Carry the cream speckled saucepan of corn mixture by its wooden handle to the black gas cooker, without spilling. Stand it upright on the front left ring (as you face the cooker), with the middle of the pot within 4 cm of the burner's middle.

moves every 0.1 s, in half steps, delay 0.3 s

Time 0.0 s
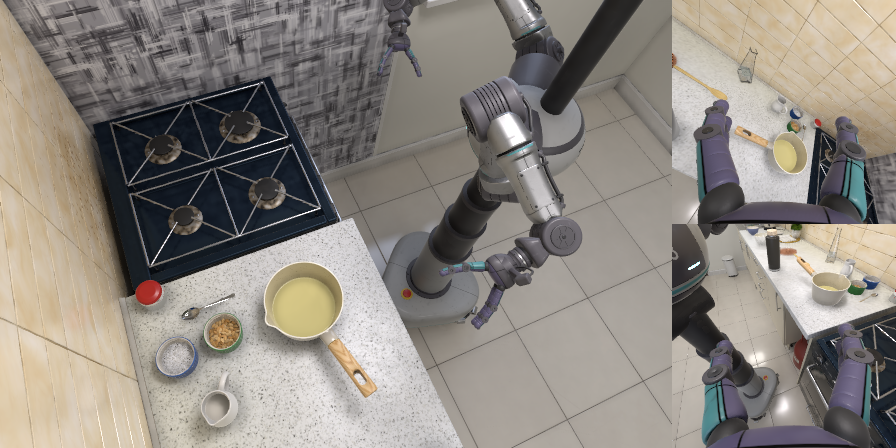C564 R552720458502539408400493495083t500450596i508549597m492549597e600676499 L561681304419534452442457569083t500550596i508451597m492451597e573651372

hold
R500504500 L500504500
R500516500e500516500 L500516500e500516500
R500530500e500532500 L500530500e500534500
R500542500e500542500 L500540500e500542500
R500550500e497546501 L500550500e502542496
R500550500e497546501 L502550501e502542496
R500542500e500542500 L502542501e500542500
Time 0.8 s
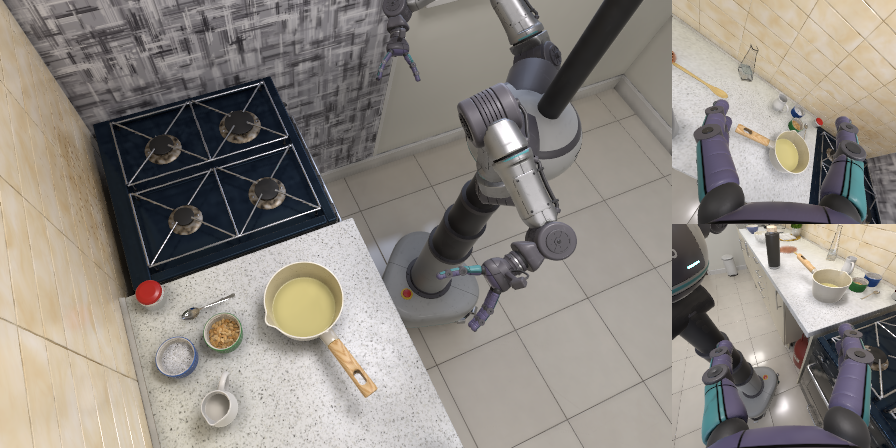C564 R552726458502539408400493495083t500450596i508549597m492549597e600682499 L561687304419534452442457569083t500550596i508451597m492451597e573657372

R500538500e500540500 L500540500e500542500
R503540499e500540500 L500540500e500540500
R503540499e500540500 L501540498e500540500
R500540500e500540500 L501540498e500542500
R500538500e500540500 L500538500e499542502
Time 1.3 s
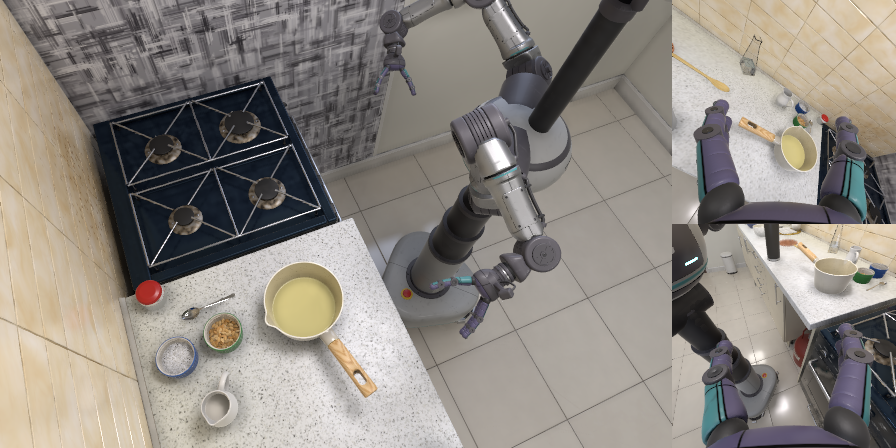C564 R552738458502539408400493495083t500450596i508549597m492549597e599692499 L561699304419533452442457569083t500550596i508451597m492451597e573666372

R500528500e503536499 L500528500e500540504
R500514500e503520499 L500514500e500526504
hold
hold
hold
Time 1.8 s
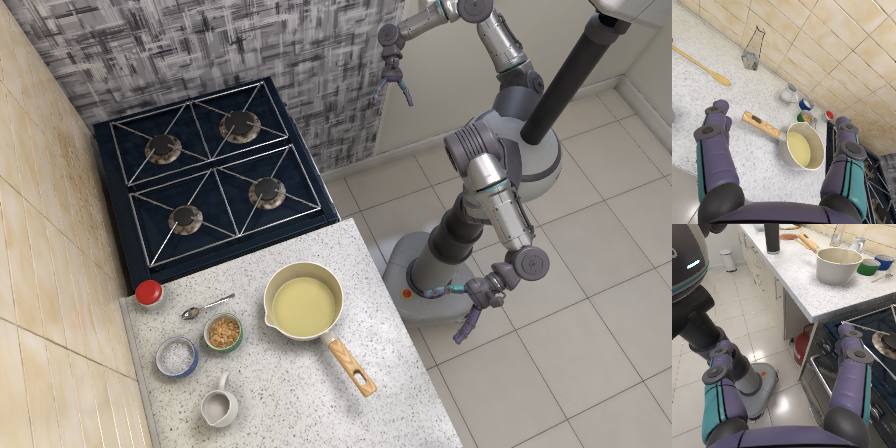C564 R552747458502539408400493495083t500450596i508549597m492549597e600704499 L561708304419534452442457569083t500550596i508451597m492451597e573679373

hold
L496508498505496502500
L490518498513492506500
L482528496522488510500
L478534495528486510500
L476538494530484511500
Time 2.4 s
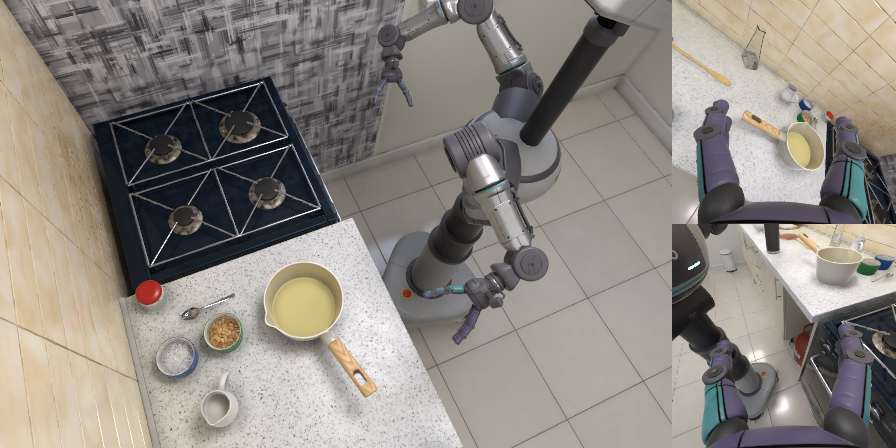C564 R552747458502539408400493495083t500450596i508549597m492549597e600704499 L560709303419534452441455567083t500550596i508451597m492451597e573679372

L477540496530484511500
L477540498530484511500e480512495
L478538499529482513500e480512495
L478538499529482513500e485510495
L479540502530484511500e487508494
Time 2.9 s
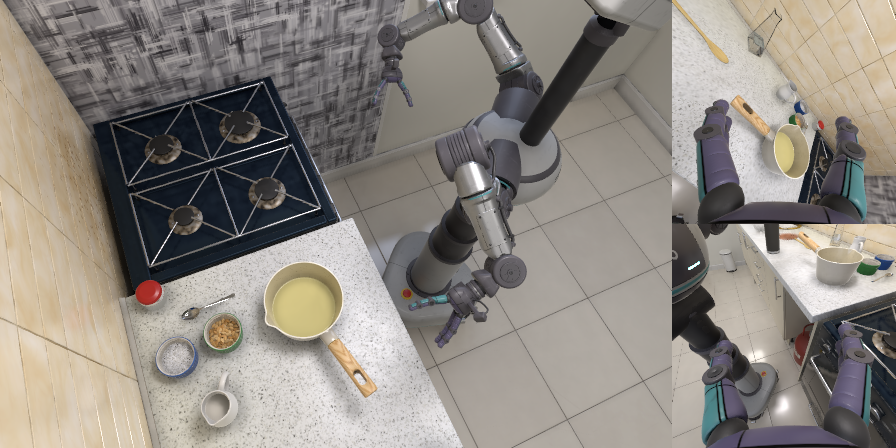C564 R552747458502539408400493495083t500450596i508549597m492549597e600704499 L554718302422538450439435545083t500550596i508451597m492451597e569681371

L479540502530484511500e488508492
L479540502529484513500e491508491
L480540504530484511500e491508491
L480540504530484511500
L480540504529484513500
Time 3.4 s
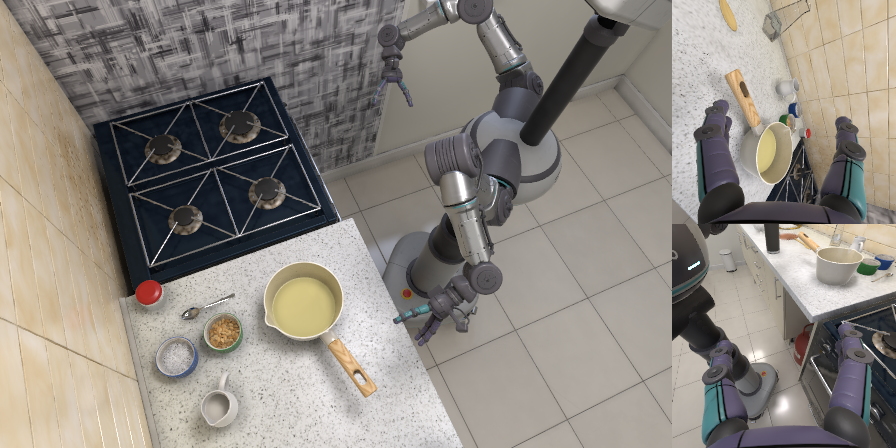C564 R552747458502539408400493495083t500450596i508549597m492549597e600704499 L548729302425543450443419515083t500550596i508451597m492451597e565684370

L480540504529484513500
L482538505530484511500
L481540507530484511500
L481540507528484510500
L482540505528484510500
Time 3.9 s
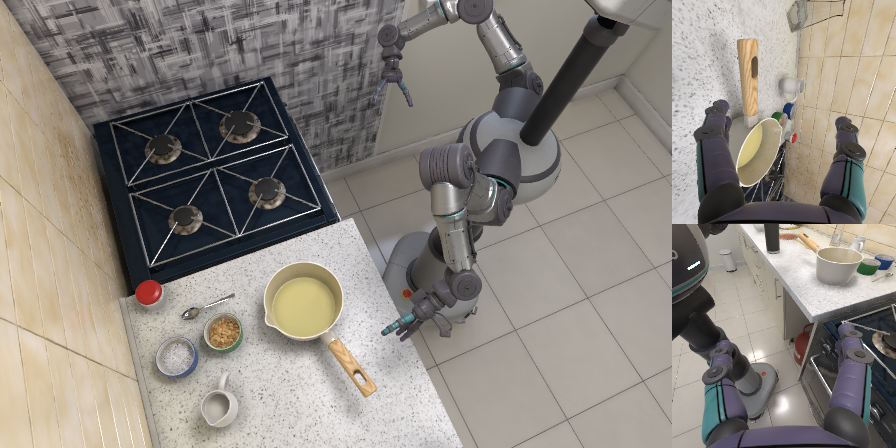C564 R552747458502539408400493495083t500450596i508549597m492549597e600704499 L543741303428549451454413482083t500550596i508451597m492451597e563685366

L480540504529484513500
L480540504530484511500
L479540502530484511500
L479538502529484513500
L483530499522486510500
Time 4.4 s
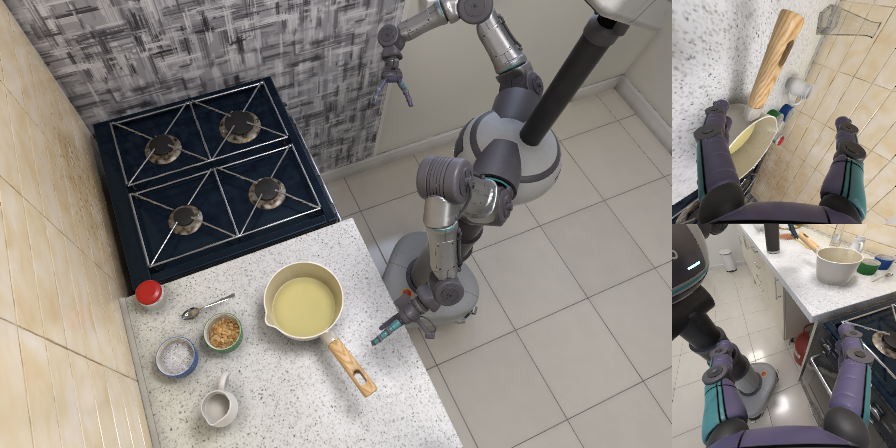C564 R552747458502539408400493495083t500450596i508549597m492549597e600704499 L538752305429554455468418452083t500550596i508451597m492451597e562687361

L486522496515492505500e493514486
L491514496508496501500
L495508498
hold
hold
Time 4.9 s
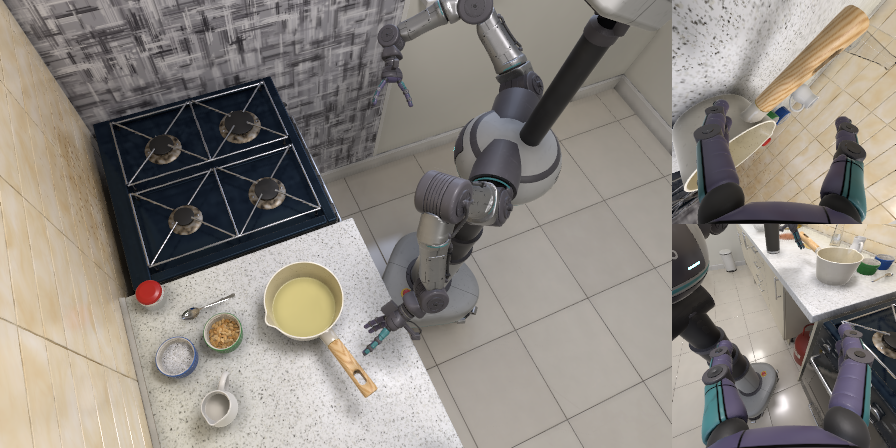C564 R552747458502539408400493495083t500450596i508549597m492549597e600704499 L532762305430558459483430431083t500550596i508451597m492451597e560691354

hold
L492508494
L479518488
L467528481502500501500
L460536478
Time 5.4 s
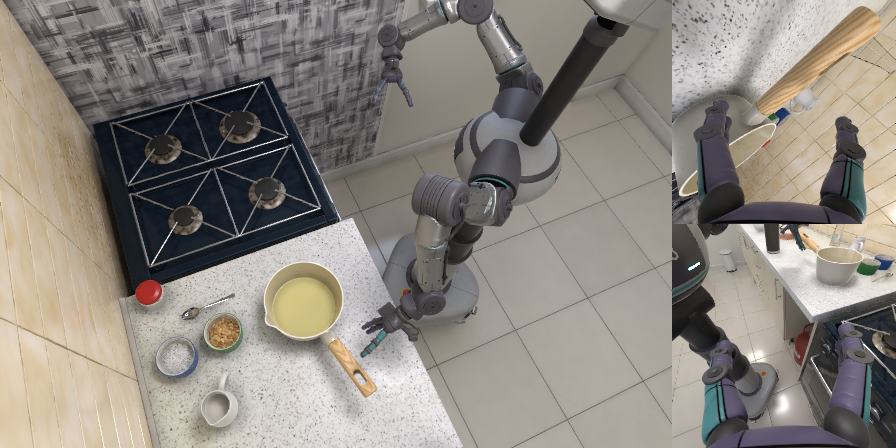C564 R552747458502539408400493495083t500450596i508549597m492549597e600704499 L531763304430558459484430430083t500550596i508451597m492451597e560692353

L456538476
L456538476
L462534478
L469528482
L477520488
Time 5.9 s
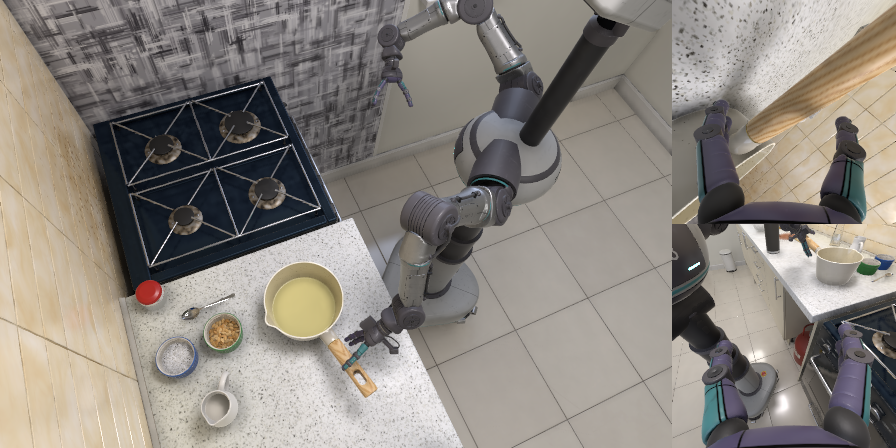C564 R552747458502539408400493495083t500450596i508549597m492549597e600704499 L521772299430558459484431430083t500550596i508451597m492451597e556700348

L484514491
L492506494
hold
hold
Li500506500m500506500
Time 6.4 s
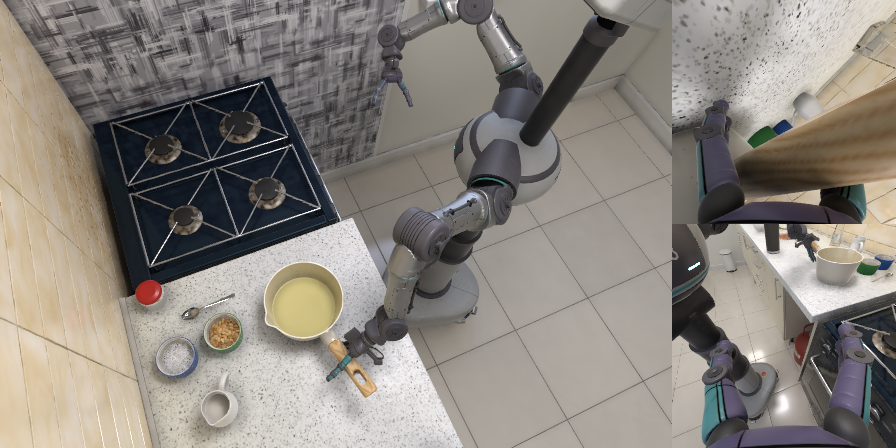C564 R552747458502539408400493495083t500450596i508549597m492549597e600704499 L514778295430558459484431430083t500550596i508451597m492451597e553708343

Li500510501m500510501
Li500523503m500523503
Li500532500m500532500
Li500532498m500532498
L500500500499500502500i500530493m500530493
L500500500i500528488m500528488
Li500523485m500526485
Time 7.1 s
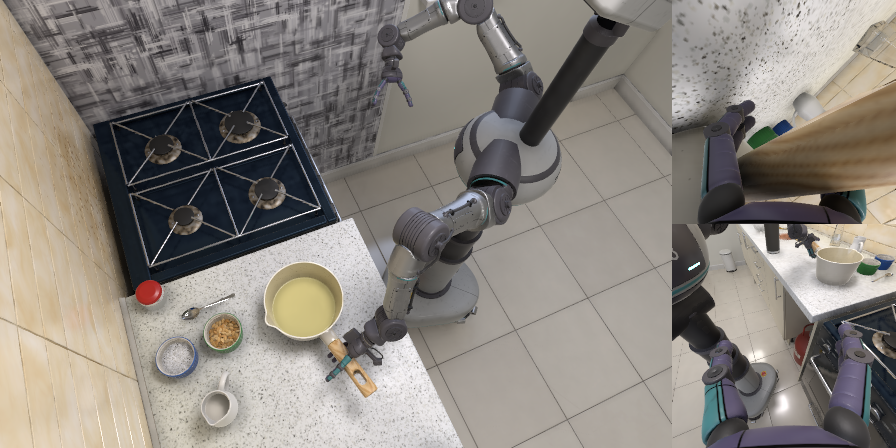C564 R552747458502539408400493495083t500450596i508549597m492549597e600704499 L514778295430558459484431430058t500550596i508482599m492481599e553708343

Li500516486m500523482
Li500509488m500520480
Li500505489m500517479
L502496501502498501500i500503489m500516478
hold
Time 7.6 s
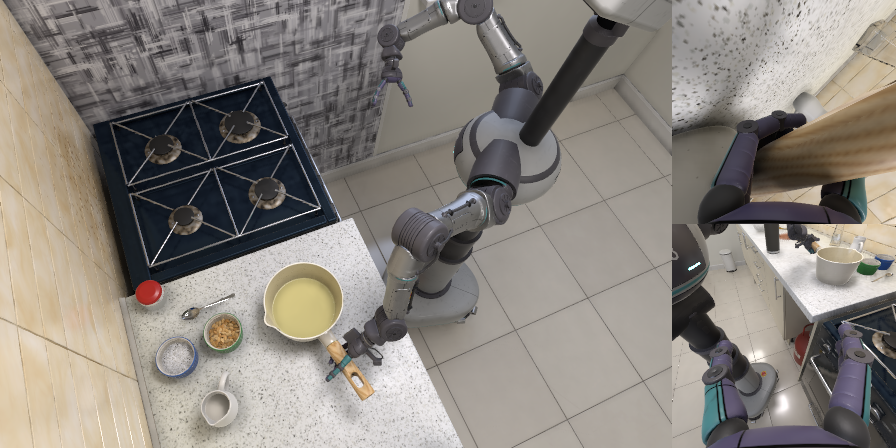C564 R552747458502539408400493495083t500450596i508549597m492549597e600704499 L514778295429557459484430431032t500552595i508512583m492505587e553708343

Li500502489m500506487
Li500502488m500508485
Li500503488m500509483
L501494503m500512479
Lm500511479
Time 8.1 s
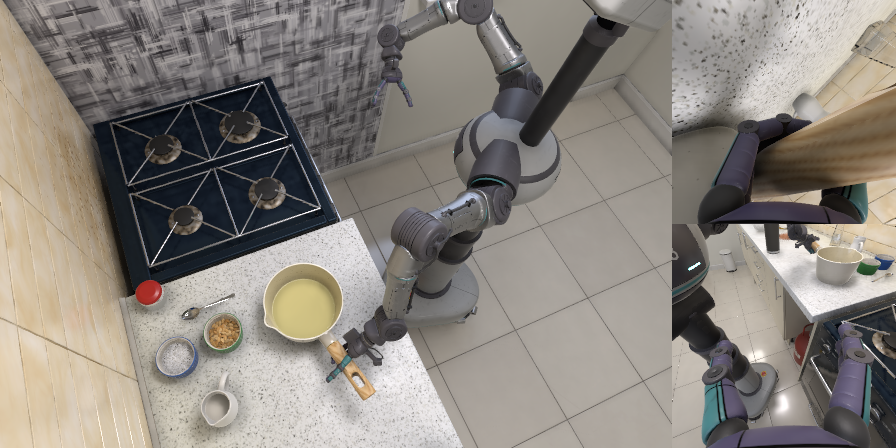C564 R552747458502539408400493495083t500450596i508549597m492549597e600704499 L514778295430557458484429431031t500553594i508513575m492508579e553708344

Lm500511479
L501496503
hold
hold
L501492503507500503500
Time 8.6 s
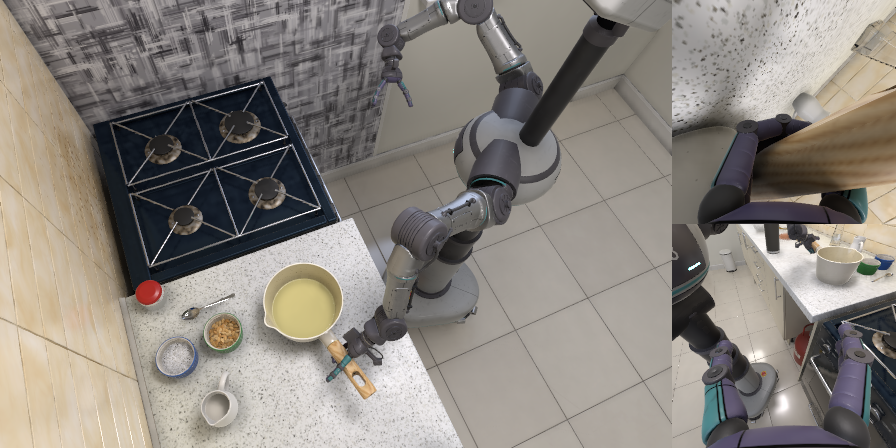C564 R552747458502539408400493495083t500450596i508549597m492549597e600704499 L514778295430557458484429431032t500554594i508513575m492508578e553708344

L501488503509500504500
L502484501510498507500
L501480503512498508500
L500476504512500508500
L503468503514500508500
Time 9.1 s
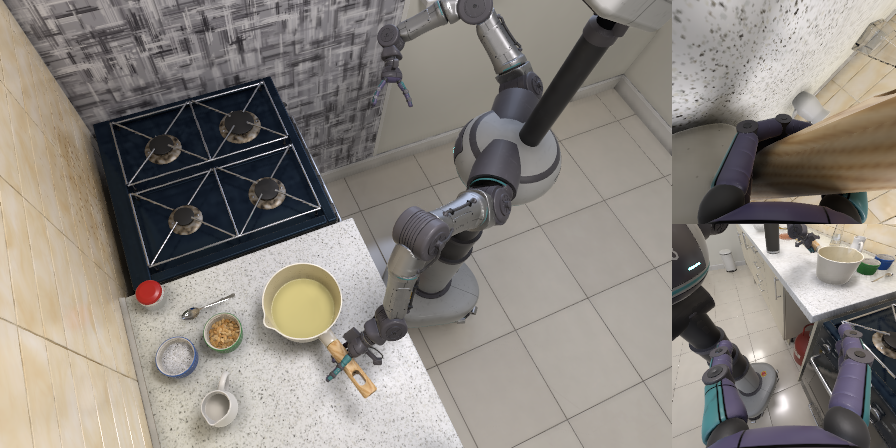C564 R552747458502539408400493495083t500450596i508549597m492549597e600704499 L514777295429557459484430430033t500554594i508513574m492508578e553707344

L503468503
L504472502510500507500
L504478502
L501484503509500504500
L503490503
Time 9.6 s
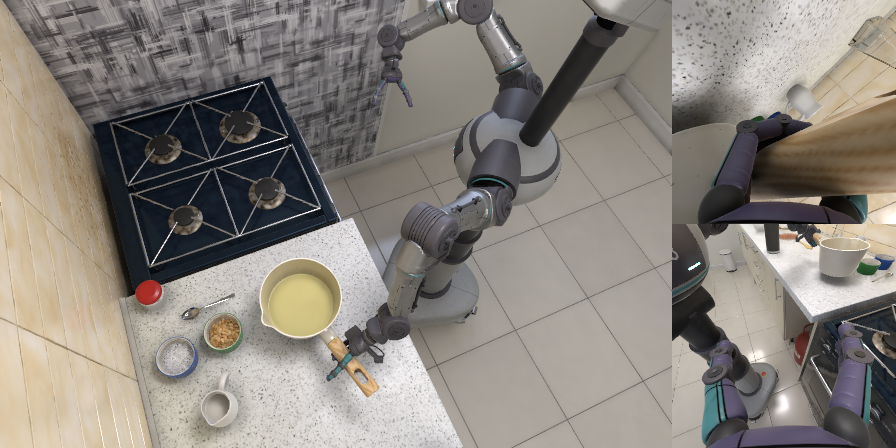C564 R552747458502539408400493495083t500450596i508549597m492549597e600704499 L514771295427557461487433427033t500554594i508513574m492508578e557703343

hold
hold
L501496503508500506500
hold
L500496504
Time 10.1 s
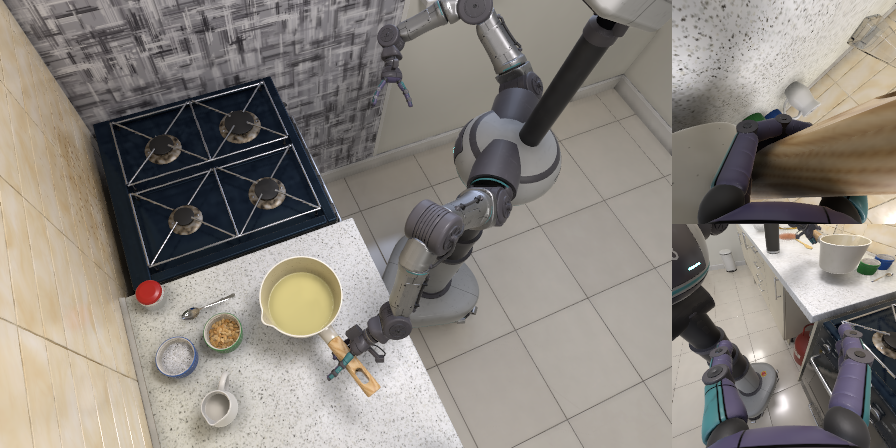C564 R552747458502539408400493495083t500450596i508549597m492549597e600704499 L514768295427557462487434426033t500554594i508513574m492508578e558700344

L495494515507502503500
L487492529505506502500
L476490544505510502500
L468490556505514504500
L464490565503516503500
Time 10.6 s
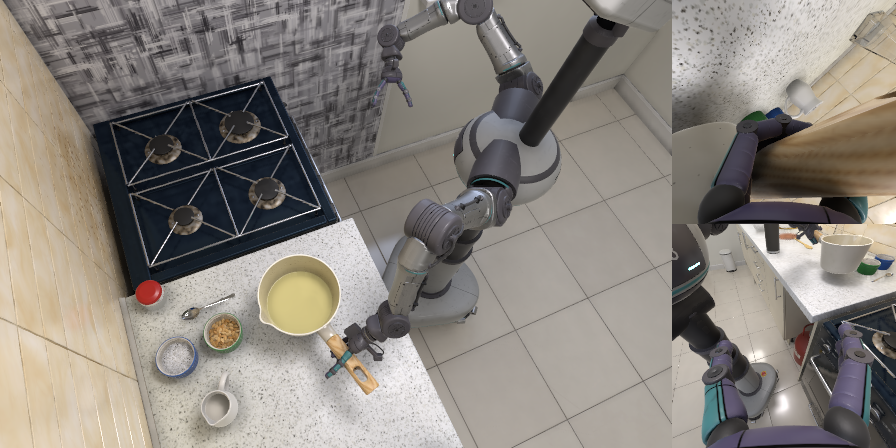C564 R552747458502539408400493495083t500450596i508549597m492549597e600704499 L512768297426557463486434426033t500554594i508513574m492508578e558700344

L459490572503518503500
L456492574505520502500
L456494574507520503500
L458494573509518504500
L457494575509518504500
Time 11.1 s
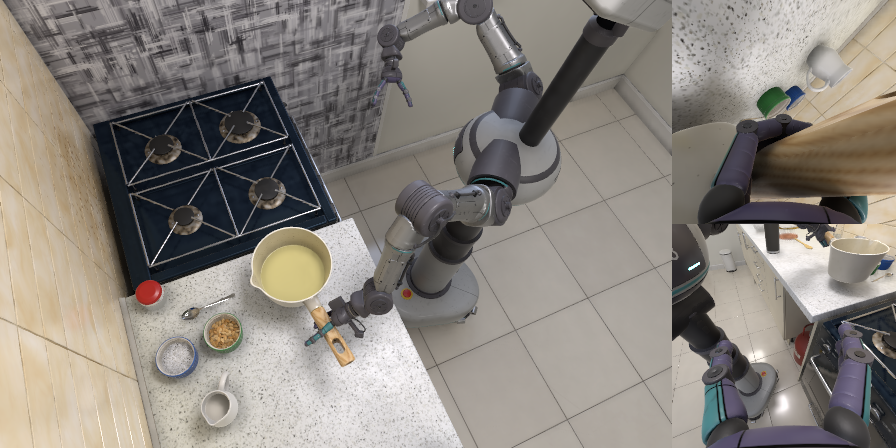C564 R552747458502539408400493495083t500450596i508549597m492549597e600704499 L502767313422556472476431431033t500554594i508513574m492508578e554699353

L457494575507518503500
L457494575507520503500
L457494577508520501500e487508534
L456494579508518501500e487510534
L456494579508518501500e492508518
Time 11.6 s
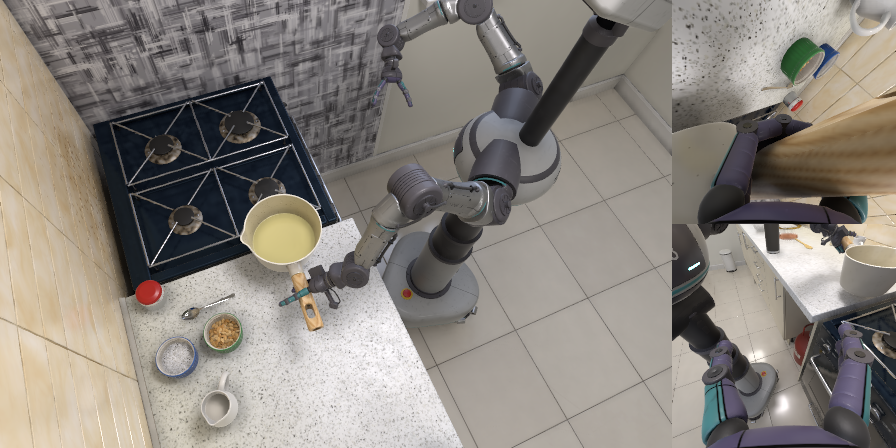C564 R552747458502539408400493495083t500450596i508549597m492549597e600704499 L489767334418555486464431437033t500554594i508513574m492508578e550699362

L457492577508518501500e494508508
L458494580508518501500e493510506
L457494581508518501500e492514503
L457494581508518501500e490518498
L458494580509518500500e488522492
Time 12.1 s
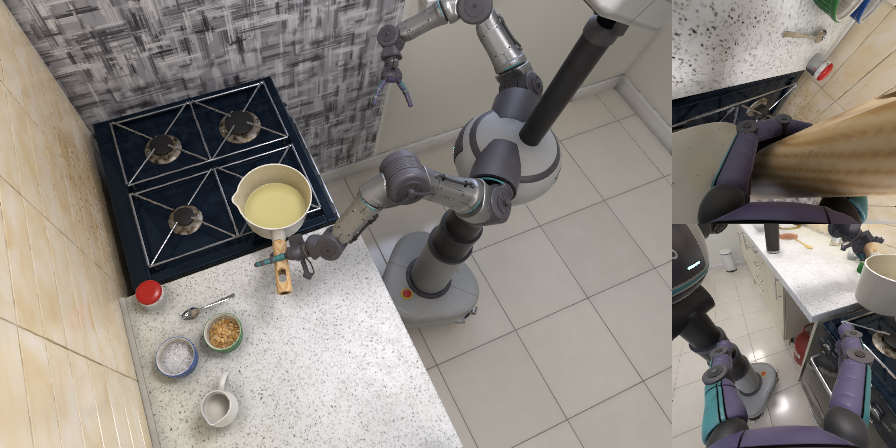C564 R552747458502539408400493495083t500450596i508549597m492549597e600704499 L474767358416555502453431446033t500554594i508513574m492508578e546704373

L464500570509516500500e488526488
L472506558509514500500e487530485
L481514542509510500500e486532487
L489522530509506500500e488532488
L497528516507504499500
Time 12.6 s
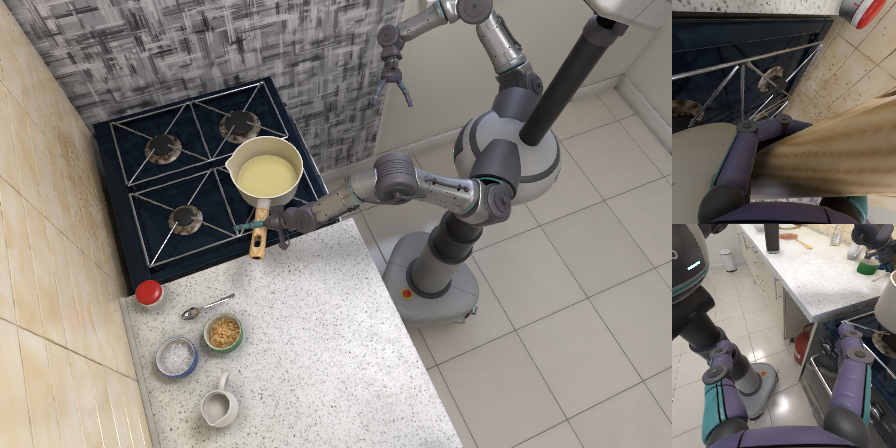C564 R552747458502539408400493495083t500450596i508549597m492549597e600704499 L463767377417555515446430453033t500554594i508513574m492508578e543709375

L503528503
L506522501
L506512501508500497500
L506504501506500496500
L507500499504500495500
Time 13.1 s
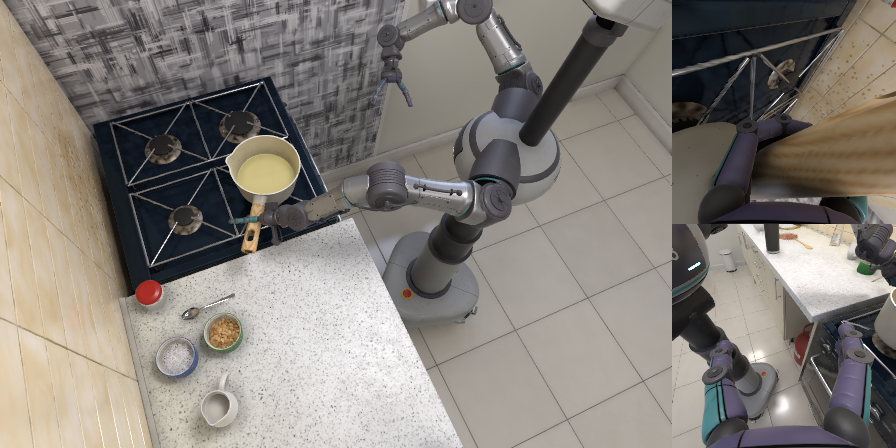C564 R552747458502539408400493495083t500450596i508549597m492549597e600704499 L460776383418554518444430456033t500554594i508513574m492508578e540719376

L507500499502500496500
L507500499501500498500
hold
hold
L504496500
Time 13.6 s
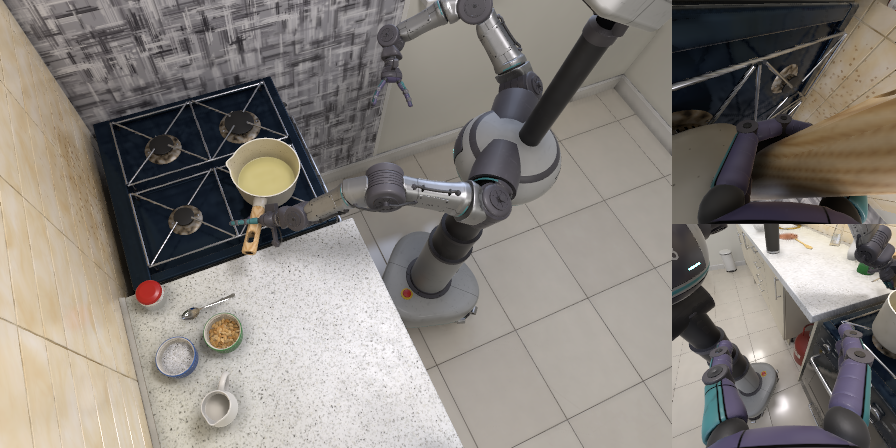C564 R552747458502539408400493495083t500450596i508549597m492549597e600704499 L460777383419556517443429458032t500554594i508513574m492508577e540720376

hold
Lt500504498i500498506m500506495
Lt500506496i500492513m500490512
Lt500506495i500480516m500478514
Lt500504497i500477515m500476513
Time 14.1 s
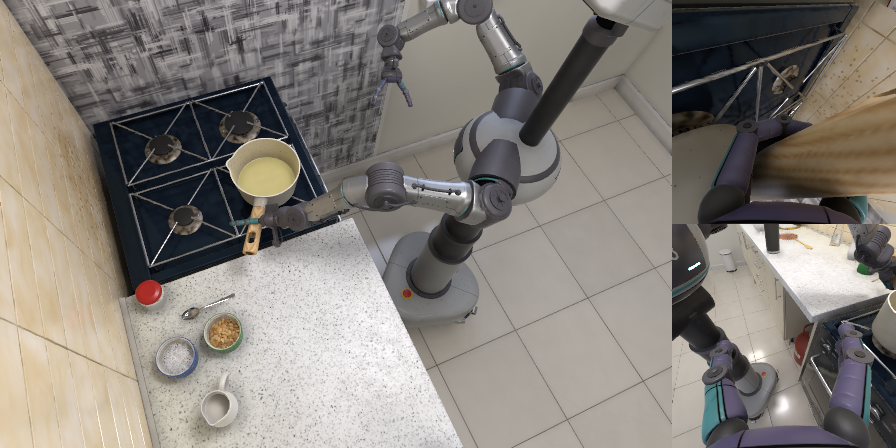C564 R552747458502539408400493495083t500450596i508549597m492549597e600704499 L460777382419556516443430458032t500554594i508513574m492508577e540720377

Lt500501500i500474512m500472509
L500506500494500499500t500499501i500471507m500474504
Lt500497502i500475504m500480503
Lt500495503i500480502m500485501
Lt500493504i500486501m500489501
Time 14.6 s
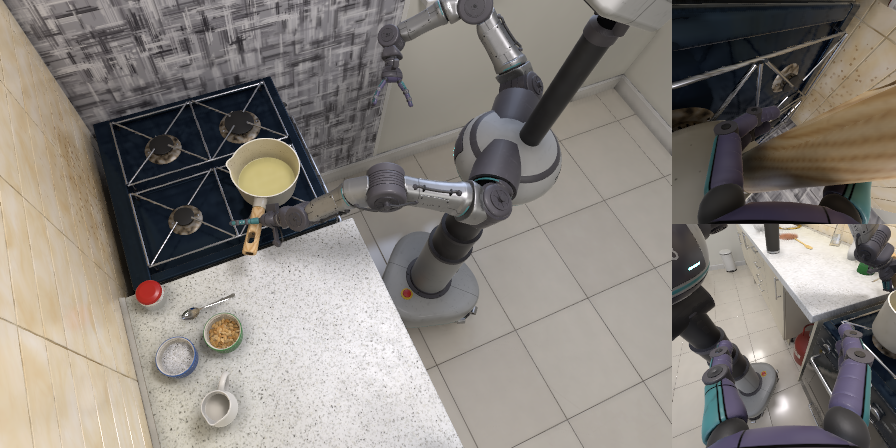C564 R552747458502539408400493495083t500450596i508549597m492549597e600704499 L460777383419556516443429458069t500561590i508483595m492477596e540720377

L501500498t500488506i500489501m500490501
Lt500486506i500490500m500490500
Lt500486505i500490499m500490499
Li500491499
L502498501t500497501
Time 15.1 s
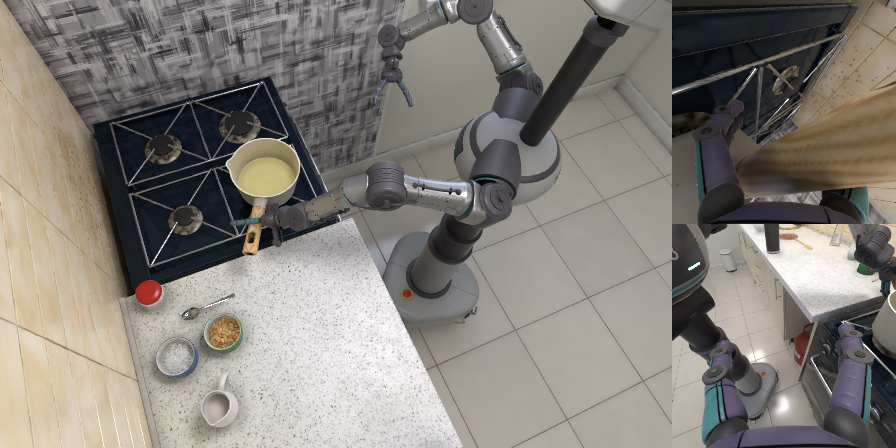C564 R552747458502539408400493495083t500450596i508549597m492549597e600704499 L460777382419556516443429459080t500549596i508459598m492456597e540720377

L509494500t500504498
L519486497t500509496
L529476493t500513493
L539468491t500512494
L551458490t500509496
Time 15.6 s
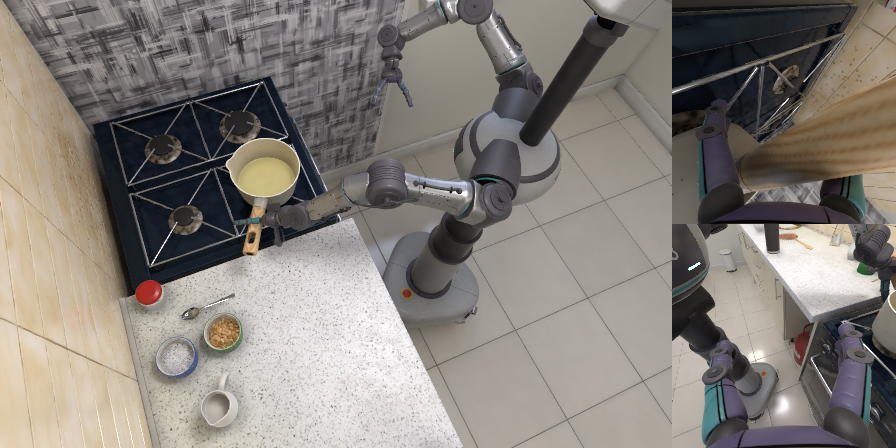C564 R552747458502539408400493495083t500450596i508549597m492549597e600704499 L462776382419557516443429459083t500544598i508450597m492450596e540719378

L560450488t500505499
L563446487t500501500
L560448488t500499501
L552456491
L543464493
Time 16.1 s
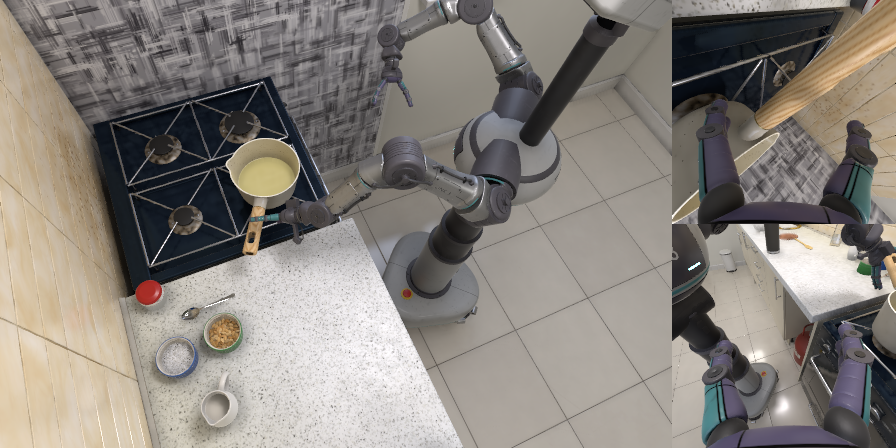C564 R552747458502539408400493495083t500450596i508549597m492549597e600704499 L477764379419556516443429459083t500558591i508450597m492450596e549700381

L531472494
L524480495
L512490497
hold
hold
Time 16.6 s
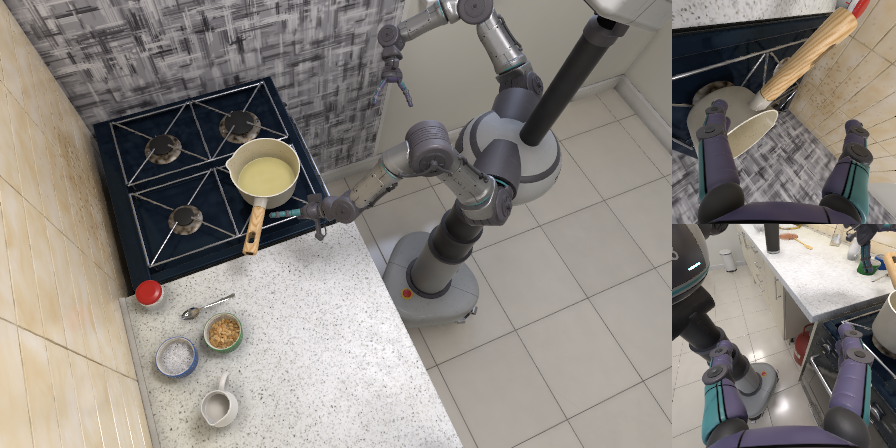C564 R552747458502539408400493495083t500450596i508549597m492549597e600704499 L487755377419556516443429459083t500557592i508450597m492450596e557691381

hold
hold
hold
L501500498
hold
L500500500
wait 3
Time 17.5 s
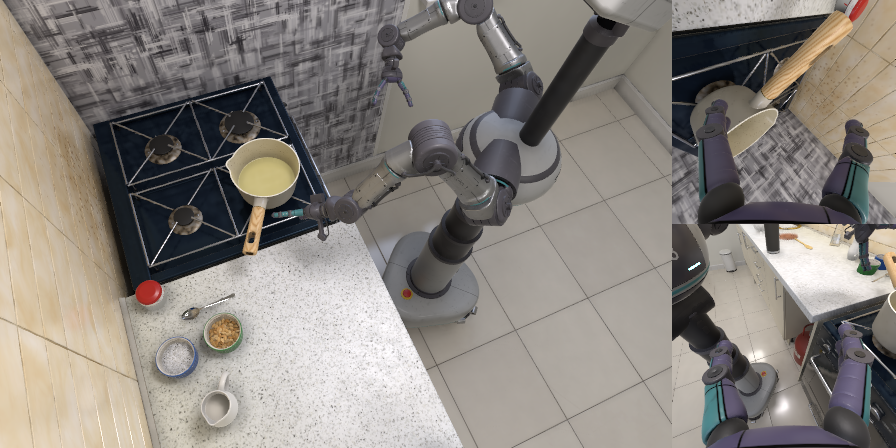C564 R552747458502539408400493495083t500450596i508549597m492549597e600704499 L488755377419556516443429459083t500557592i508450597m492450596e558689380

hold
hold
hold
hold
hold
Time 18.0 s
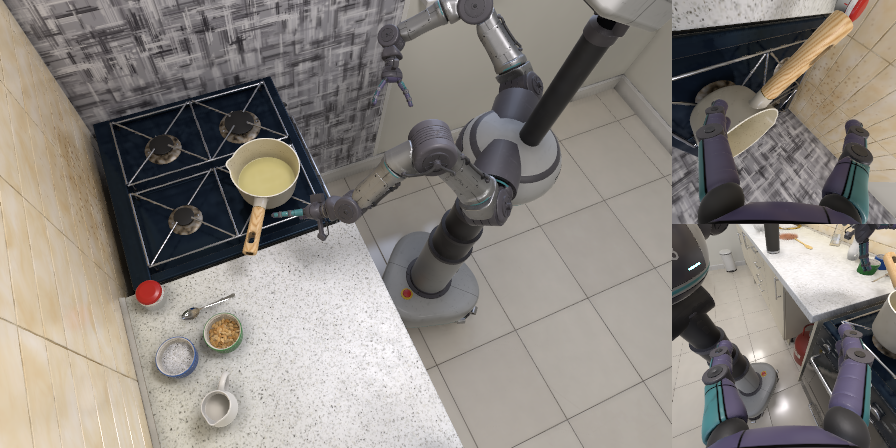C564 R552747458502539408400493495083t500450596i508549597m492549597e600704499 L488755377419556516443429459083t500557592i508450597m492450596e558689381

hold
hold
hold
hold
hold
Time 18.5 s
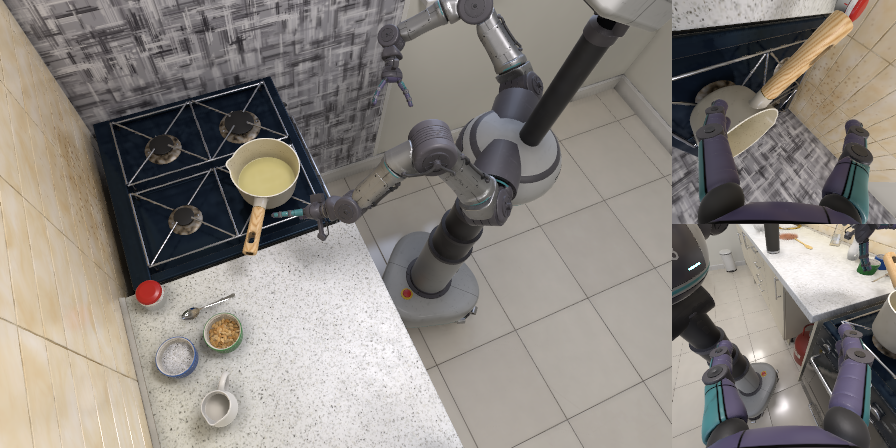C564 R552747458502539408400493495083t500450596i508549597m492549597e600704499 L488755377419556516443429459083t500557592i508450597m492450596e558689381

done
